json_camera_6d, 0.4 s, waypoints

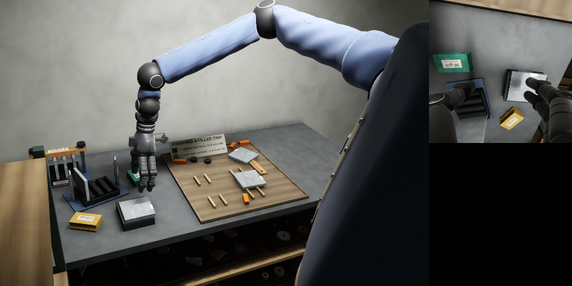R -258 119 1260, -17 91 38, 46 41 -79, 101, tips 0 -63 176, 15 61 178, -15 61 178. Camera 1654, 5 -88 -46
{"arm": {"position": [-0.258, 0.119, 1.260], "rotation": [0.870, -0.038, 0.491, 0.462, 0.413, -0.785], "gripper": 0.101, "thumb": [0.000, -0.063, 0.176], "index": [0.015, 0.061, 0.178], "middle": [-0.015, 0.061, 0.178]}}

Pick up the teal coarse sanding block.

{"arm": {"position": [-0.269, 0.064, 1.383], "rotation": [0.773, 0.135, 0.620, 0.521, 0.423, -0.741], "gripper": 0.101, "thumb": [0.000, -0.063, 0.176], "index": [0.015, 0.061, 0.178], "middle": [-0.015, 0.062, 0.178]}}
